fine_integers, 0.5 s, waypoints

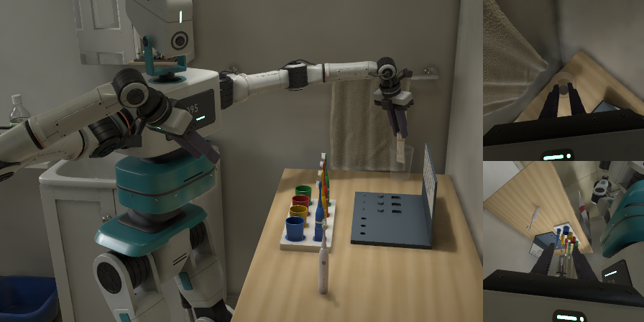R 322 -165 375, 12 68 -72, -99 17 -1, 46. L 432 780 177, 12 33 -94, 96 -28 2, 22. Base. Camera 1112 -1115 816, -55 76 -35, 82 58 -4
32234,-16454,37538,-16048,18926,6289,4630,43170,78015,17670,-23277,-17508,-4425,2213,0,0,0

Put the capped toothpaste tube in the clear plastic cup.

32214,-16447,37545,-16049,18925,6285,4630,43129,78058,12231,-23297,-17521,-4435,1202,-5,2,4
